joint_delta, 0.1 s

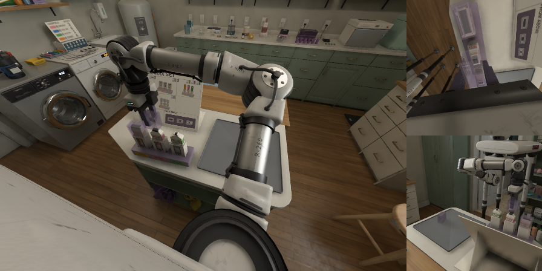R joints 6 113 -78 103 -65 96 4, 539 355 227, 0 0 -100, 99 11 0, 37. Torso joints 632. Base. Camera 244 29 562, 63 24 -74, 36 -93 0

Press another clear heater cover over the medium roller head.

R500498496502496501494489
